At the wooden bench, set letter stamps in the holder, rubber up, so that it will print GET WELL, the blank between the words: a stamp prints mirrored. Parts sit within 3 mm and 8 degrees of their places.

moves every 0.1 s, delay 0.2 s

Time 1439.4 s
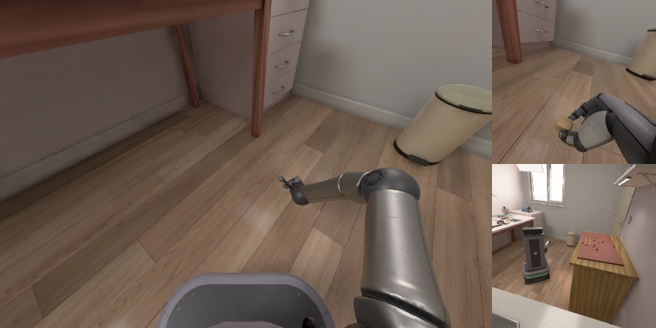C548 R546670370461582542573500568008t513525604i513552605m506538553r492536548e568574299 E500548

B469505419
B469505417
B469506417
B469506418
B470505420
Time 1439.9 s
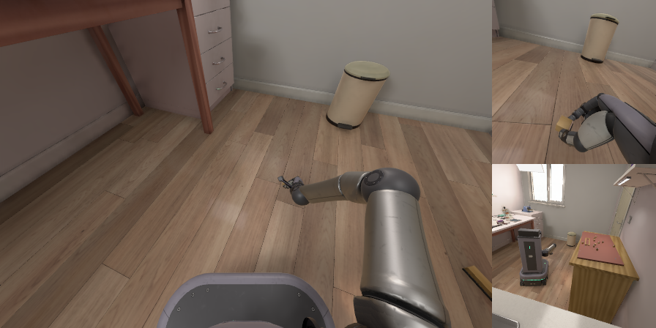C548 R546670370461582542573500568008t513525604i513552605m506538553r492536548e568574299 E500548

B471505422
B472505424
B472505427
B474504431
B476503435
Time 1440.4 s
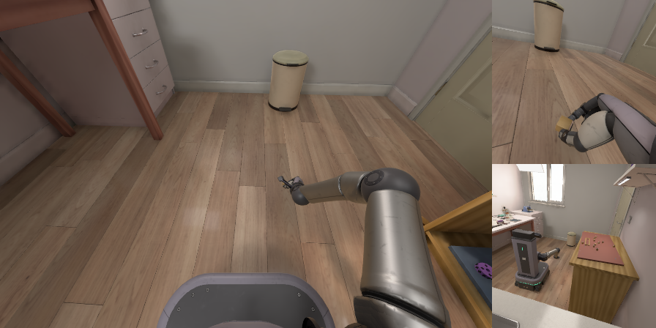C548 R546670370461582542573500568008t513525604i513552605m506538553r492536548e568574299 E500548

B477503440
B479503445
B482503451
B484502458
B486502465
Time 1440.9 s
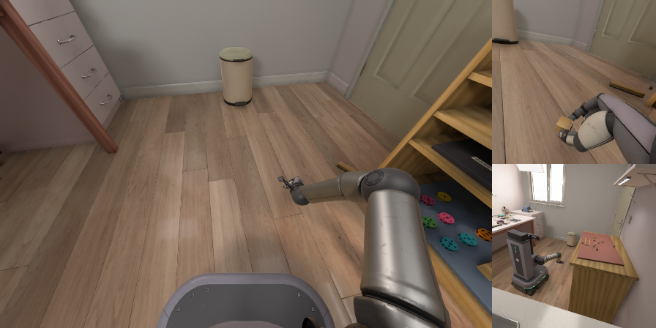C548 R546669371461582542573500568008t513525604i513552605m506538553r492536548e568574299 E500548

B489502471
B492501478
Rt500509498i501489496m500500499r500501499 B495500486
B498500494
hold
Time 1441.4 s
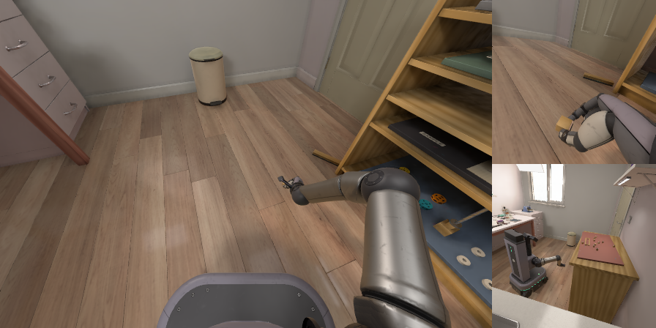C548 R546669370461582542573500568008t513525604i513552605m506538553r492536548e568574299 E500548

hold
hold
R501498501
R502495503499500499500
R504491506497501497500e497492501
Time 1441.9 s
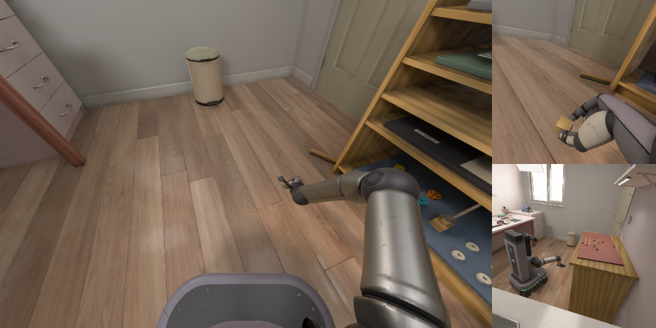C548 R546670370461582542573500568009t512524604i513551604m506538552r492537547e568574299 E500548

R505486508496501496500e497489501
R506483510495501495500e497486500
R508480511494501494500e496486501
R509478512493501493500e495483500
R510476512491501492500t502511497i502491497e494482500
